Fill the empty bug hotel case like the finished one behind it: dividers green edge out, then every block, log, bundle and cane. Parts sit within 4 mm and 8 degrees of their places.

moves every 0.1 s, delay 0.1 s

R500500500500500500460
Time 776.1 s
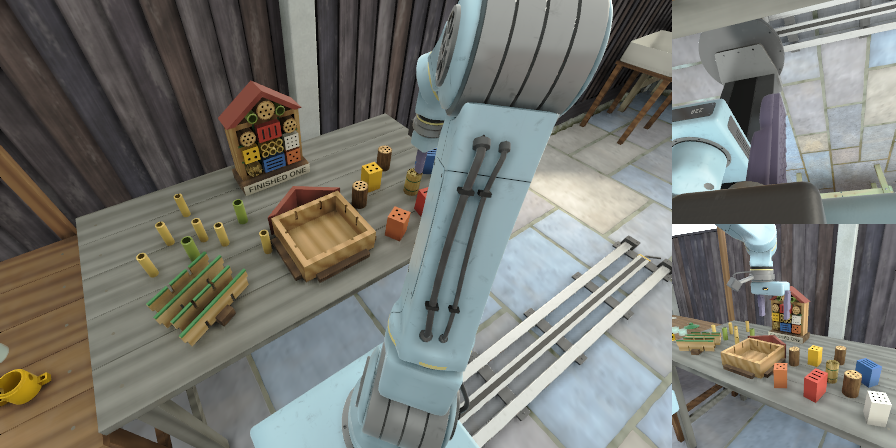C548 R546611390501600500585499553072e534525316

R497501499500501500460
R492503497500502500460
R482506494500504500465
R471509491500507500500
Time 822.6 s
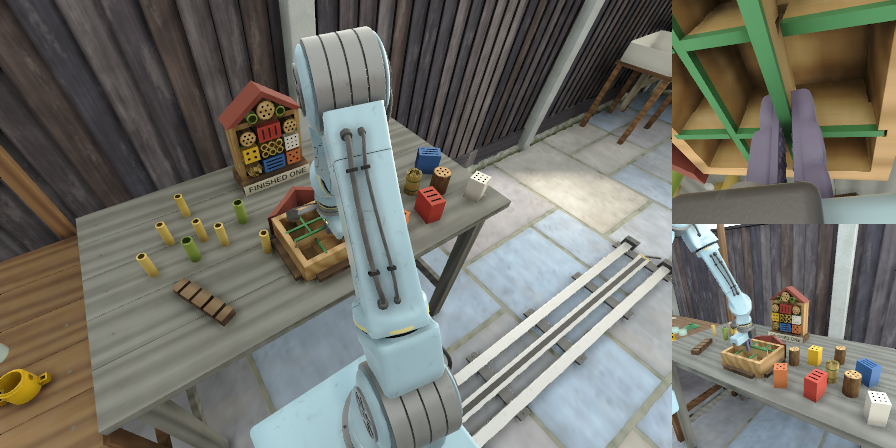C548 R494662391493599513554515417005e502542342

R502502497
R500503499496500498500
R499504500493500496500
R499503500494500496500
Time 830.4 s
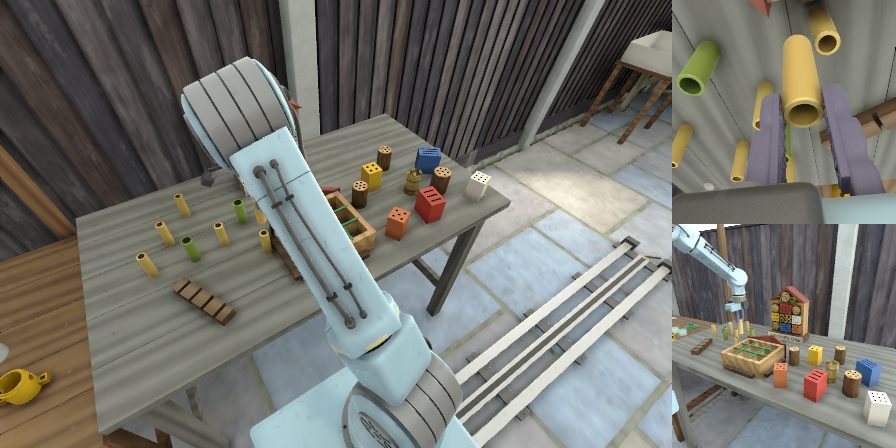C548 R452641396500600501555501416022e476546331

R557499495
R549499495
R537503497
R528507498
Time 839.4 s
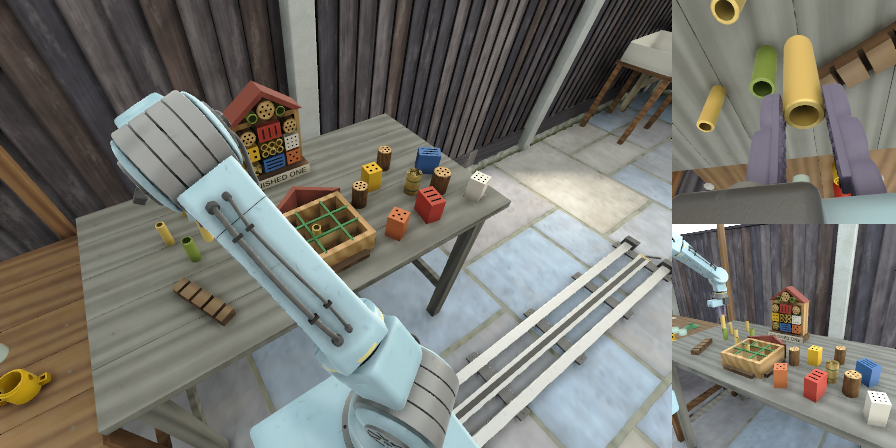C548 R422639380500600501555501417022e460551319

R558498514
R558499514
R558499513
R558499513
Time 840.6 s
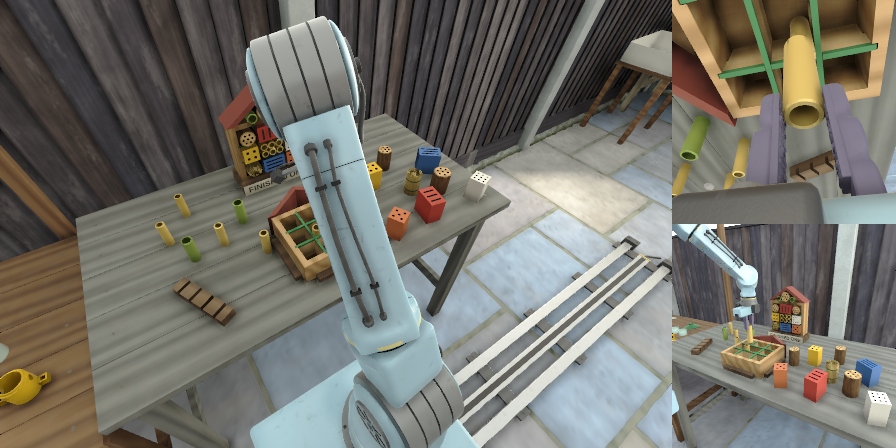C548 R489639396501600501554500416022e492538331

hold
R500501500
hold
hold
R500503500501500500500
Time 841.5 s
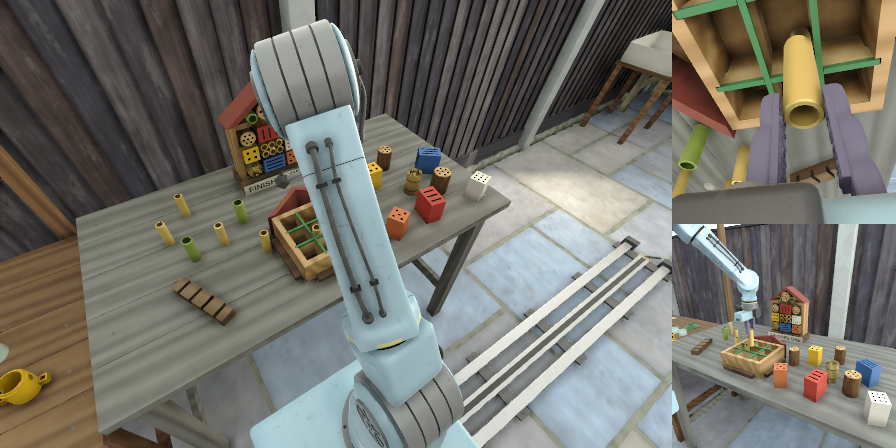C548 R490643397500600502554501416022e492539333

R500519500
R500523499
R500524499
R500526499
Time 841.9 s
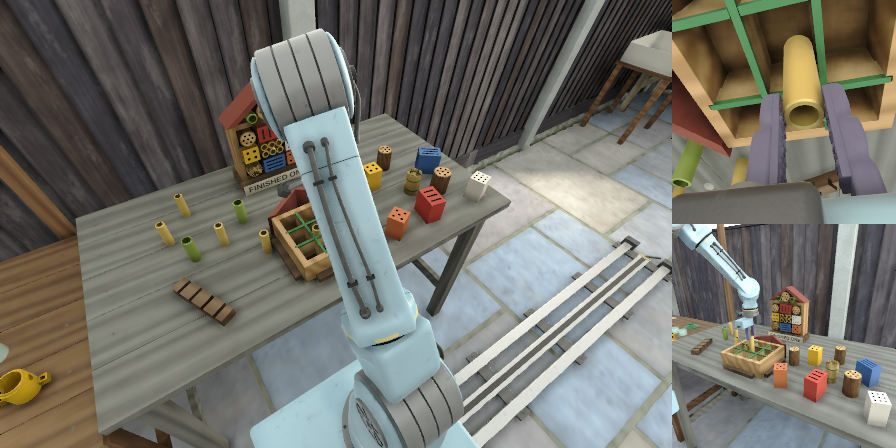C548 R490651397500600501554501416022e491543337

R500524500
R500517500
R500511500500500499510
R500505500500500500506
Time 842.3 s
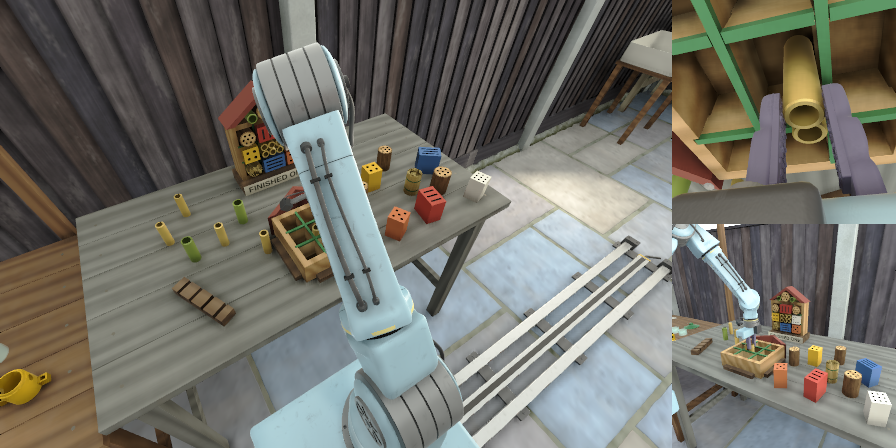C548 R491662396500600501554501416022e489548343

hold
R501500500500500500500
hold
hold
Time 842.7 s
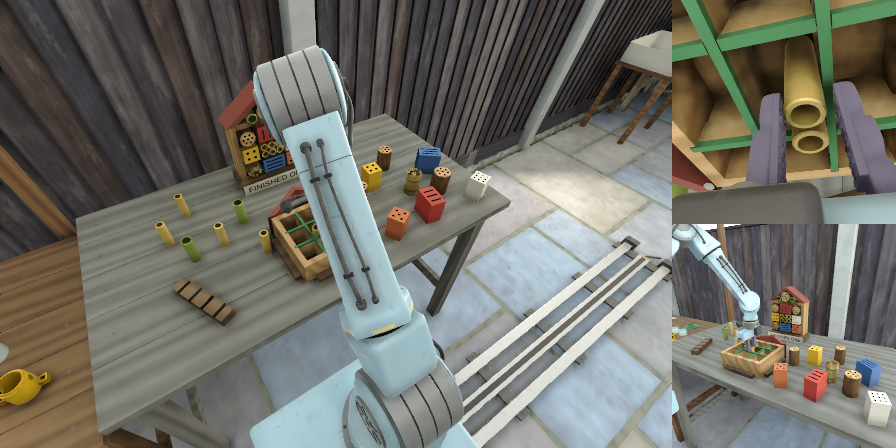C548 R491662396500600502554501416028e489548344

R500500500
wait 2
R499494500
R498488501500500500512
R496481501
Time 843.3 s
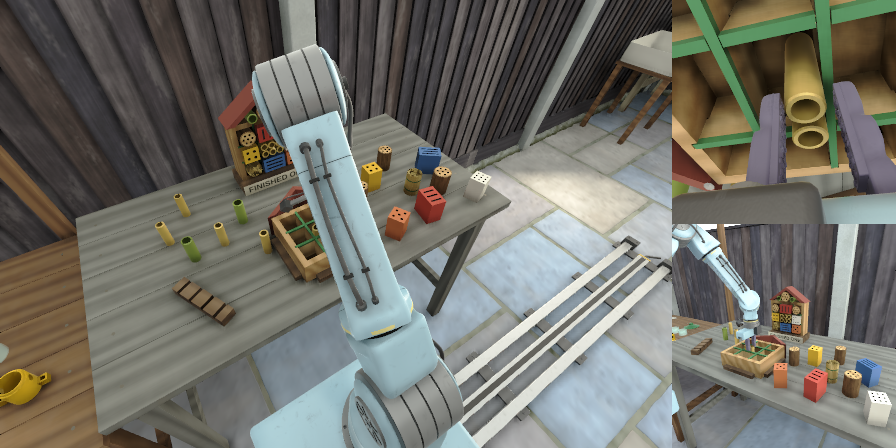C548 R490661396501600501554501416028e489548343

R491479500
R479485500
R465494500
R451499500
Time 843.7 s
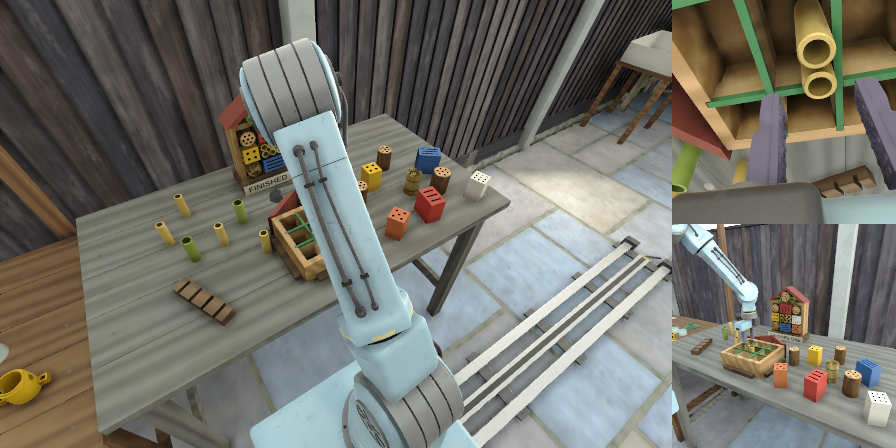C548 R483654397501600502554501416040e487545338

R442499500
R438499500
R437499500
R437499499499500500500
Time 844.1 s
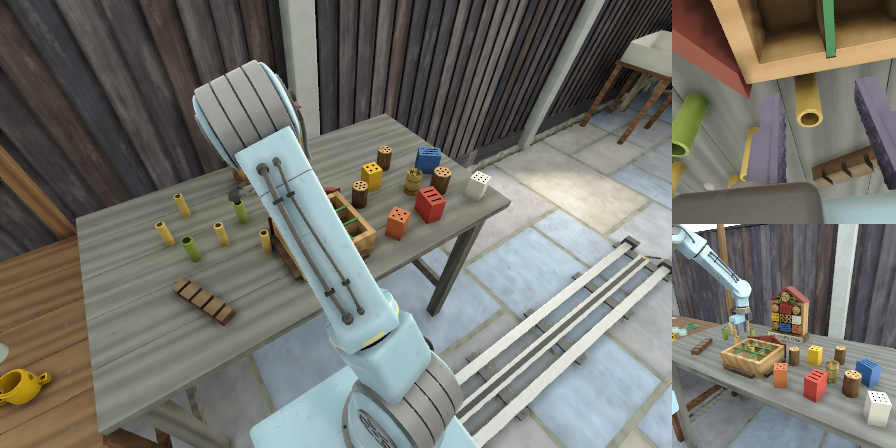C548 R458653396501600501554501416040e475549335

R436500499
R439500500
R445500500
R455502500
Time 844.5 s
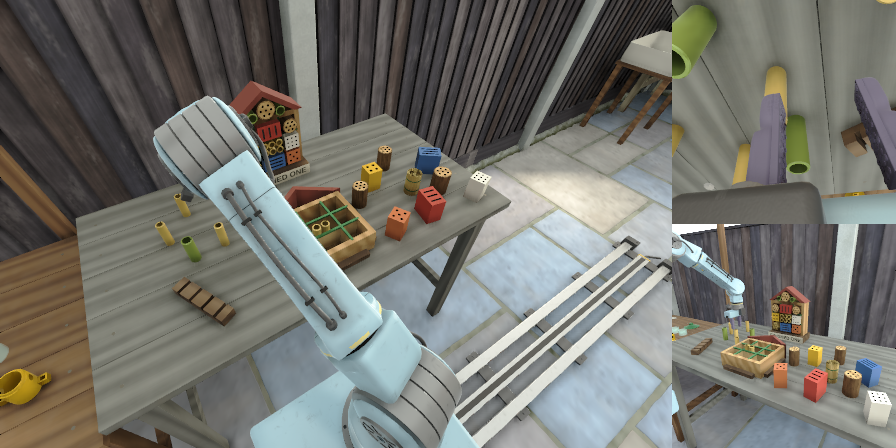C548 R431653396501600501554500416040e462559332

R466505500
R479506500
R488506500
R495504500
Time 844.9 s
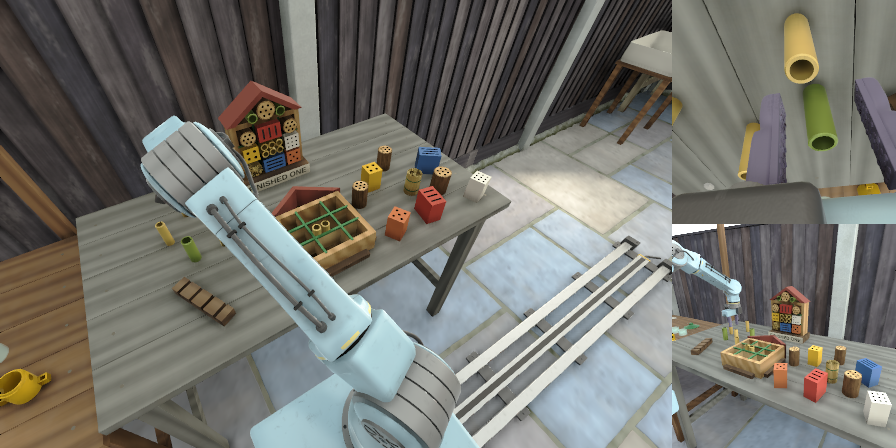C548 R417655396501600501554500416040e454568333

hold
hold
R502504501
R504510502
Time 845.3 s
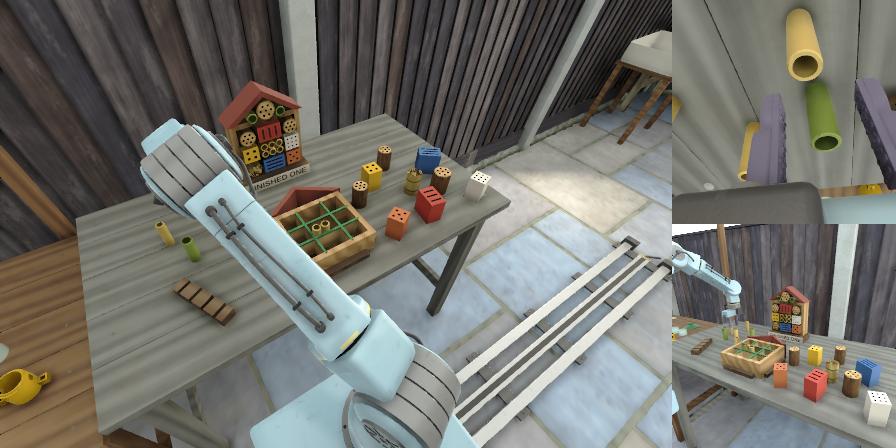C548 R417656396501600501554500416040e454568333

R505516502
R504519501500499500500
R503516499
R502510498
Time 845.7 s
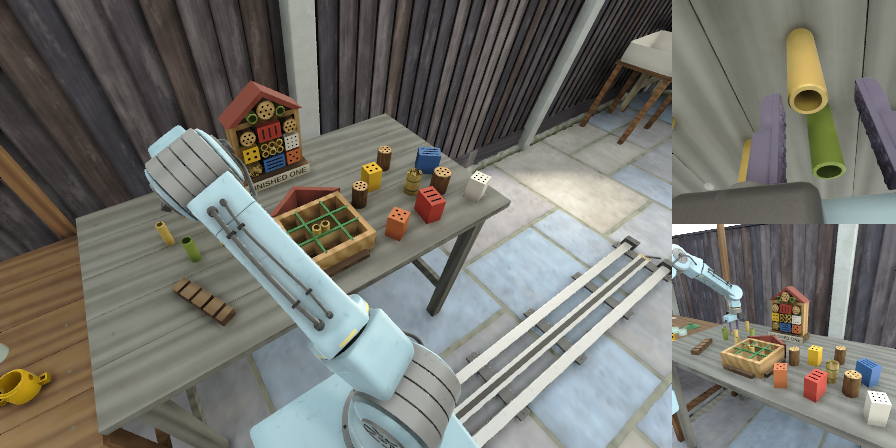C548 R419663396501600501555500417040e453571335

R501504499
hold
hold
R500500500500500500472
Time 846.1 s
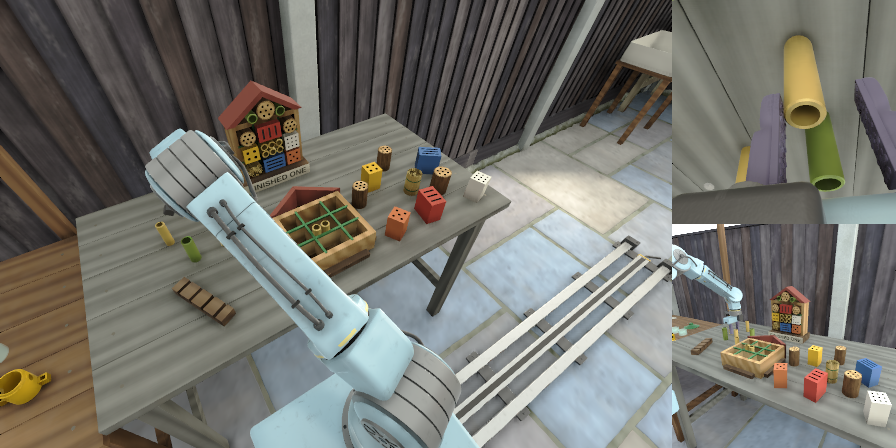C548 R419664396501600501555500417040e453571335

hold
hold
hold
hold
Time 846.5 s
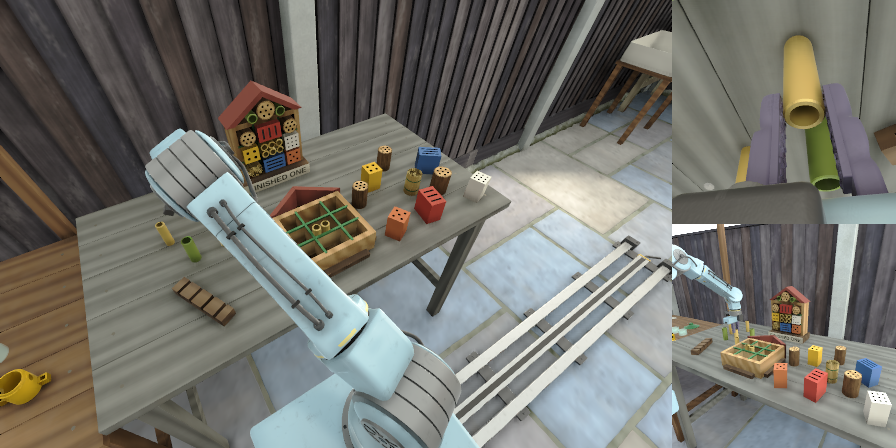C548 R419664396501600501555500417023e453571335

hold
hold
hold
R500495500
R500488500
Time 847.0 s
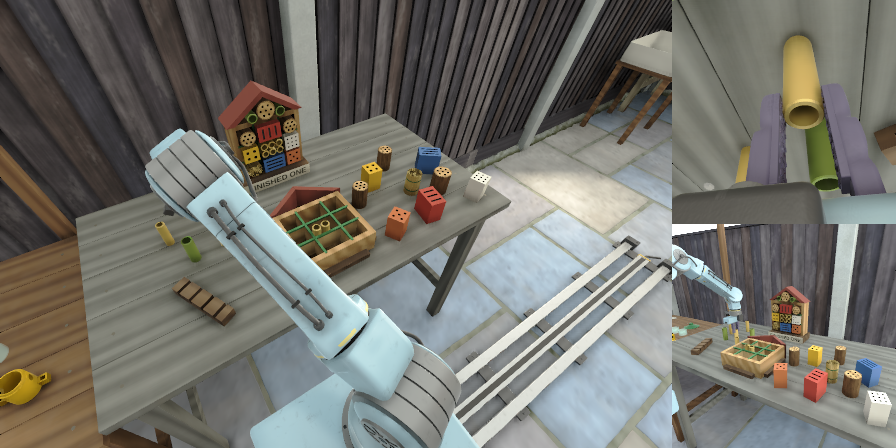C548 R419664396501600501555500417022e453571334

R500476500
R500466500
R501460500
R503459500
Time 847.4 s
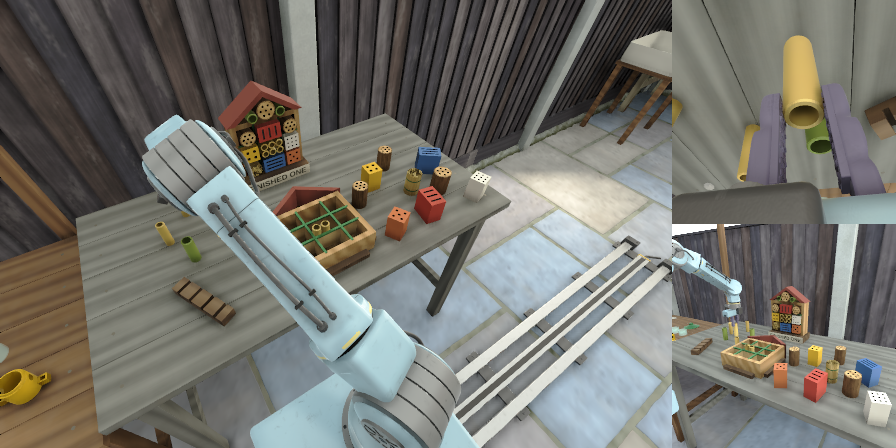C548 R419652396501600501555500416022e455566333

R513468500
R525479501
R538489502
R550495502
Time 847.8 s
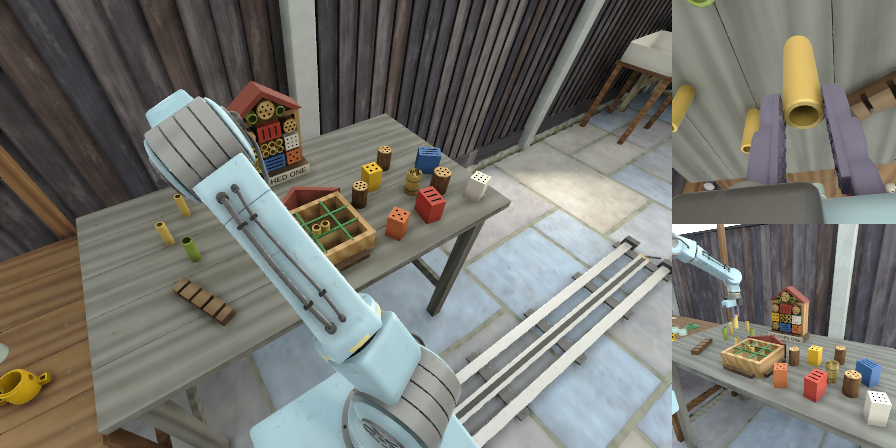C548 R427640396501600501555500417022e461558330

R557498502
R559499502
R561499502
R561498503500501500500
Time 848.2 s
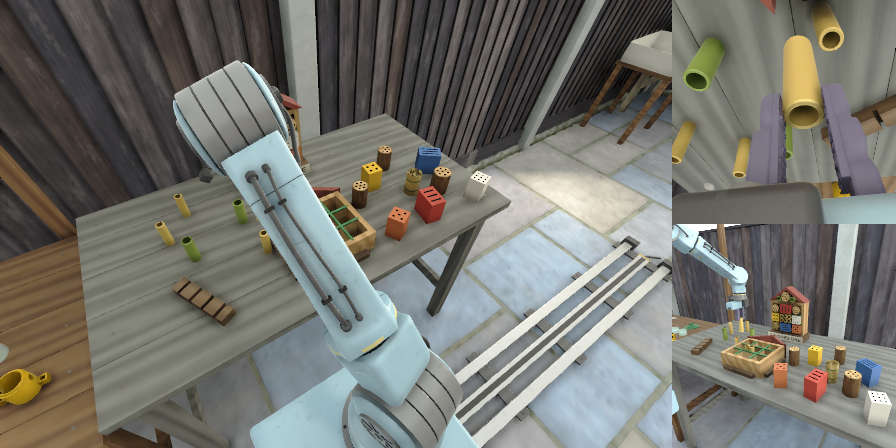C548 R455639398501600501555500417022e475546330

R561498503
R560498502
R555498502
R550499502
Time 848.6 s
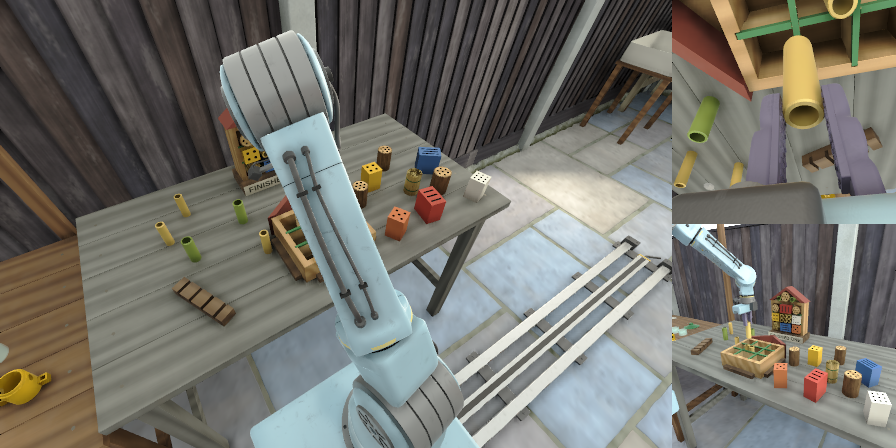C548 R478638399500600501555501416022e485541331

R541500502
R531501501
R517504501
R508507501
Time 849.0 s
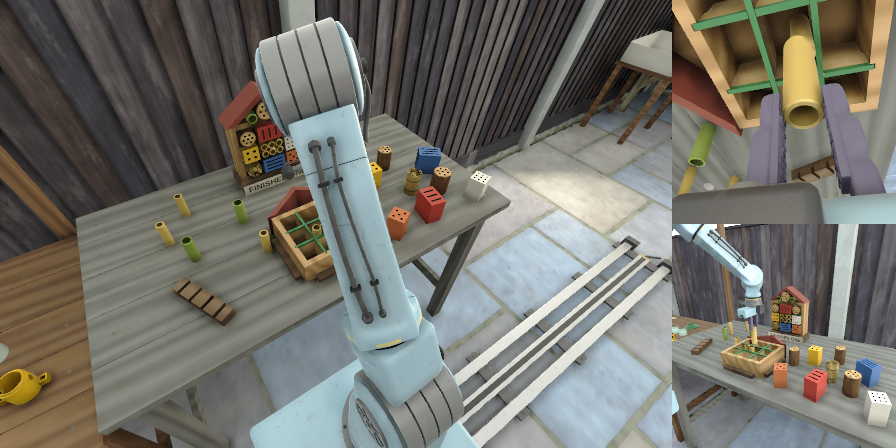C548 R495638399500600501554500416022e494539333

R502506500
hold
hold
hold
R500502501
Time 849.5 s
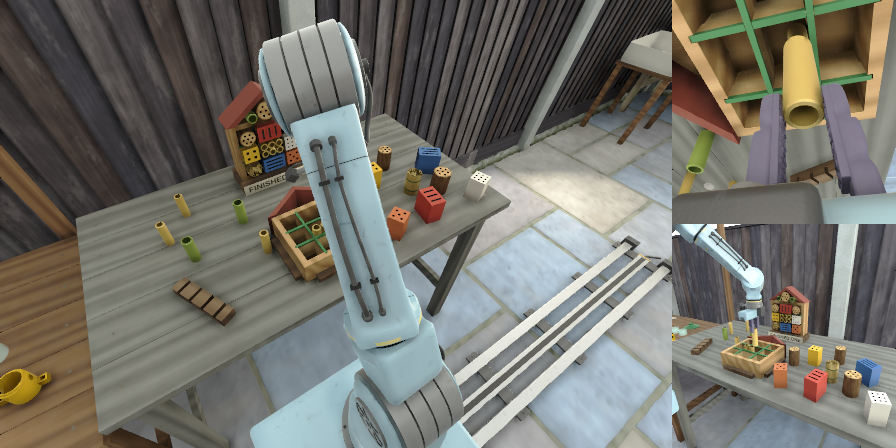C548 R496640399501600501554500416022e494539334

R500506502
R500509501
R500512500
R500515500
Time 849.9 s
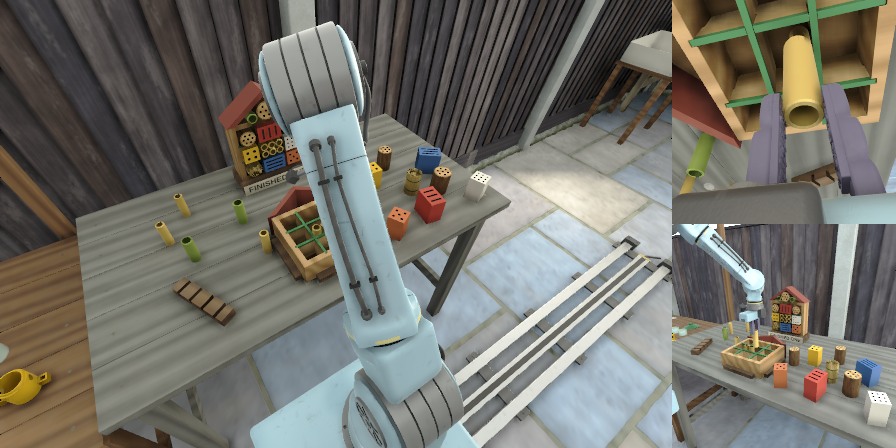C548 R496643400501600501554500416022e494540336

R500518500
R500522500
R500526500
R500526500500500499500
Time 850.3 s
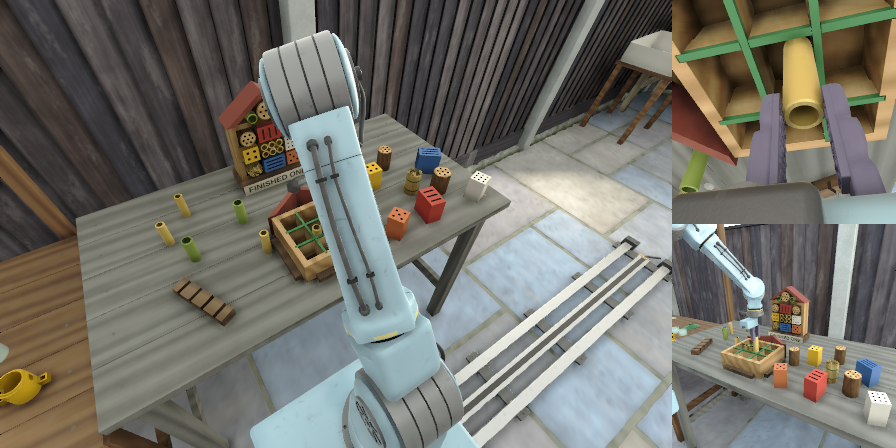C548 R496651400501600501554500416022e493544340

R500523499
R500518499
R500511500500500500510
R500505500500500500506
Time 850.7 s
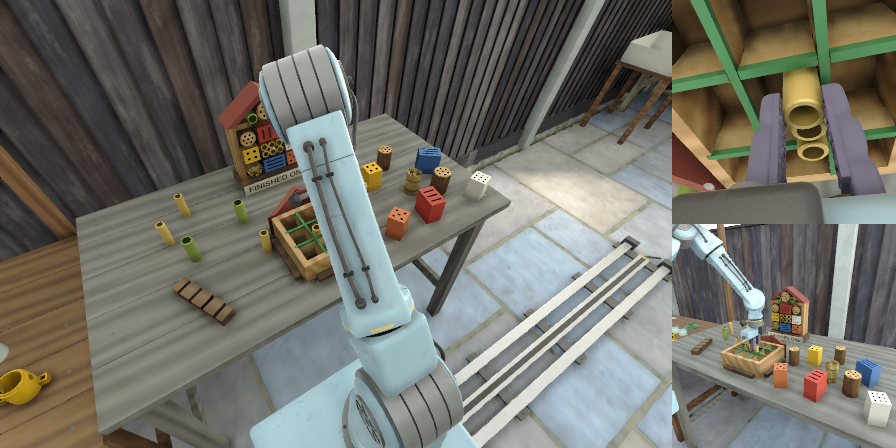C548 R496661400501600501554500416022e491549345

R500502500
hold
hold
hold
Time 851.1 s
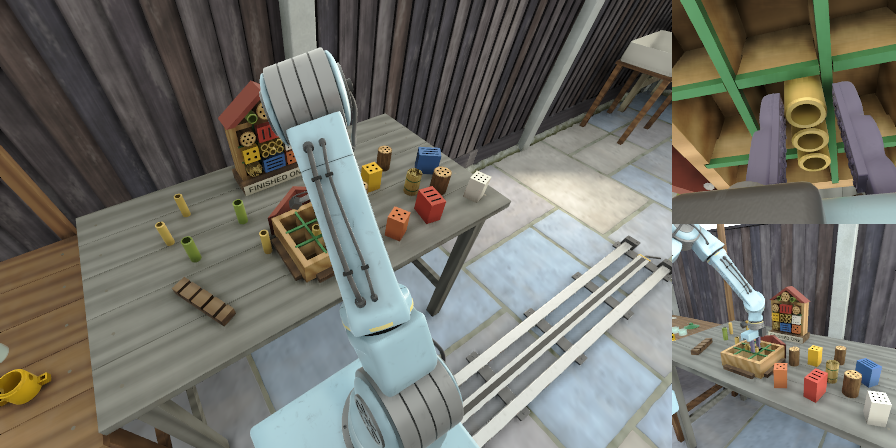C548 R496662400501600501554500416028e491550346

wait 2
R500494501
R499487501500500500517
R496481501
R491480502
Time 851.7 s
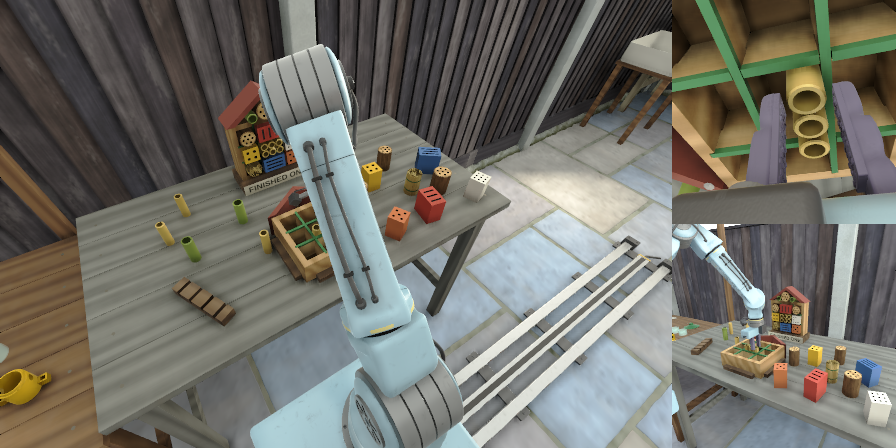C548 R495658400501600501554500416028e491548344

R479486505
R466494508
R452499511
R445499513
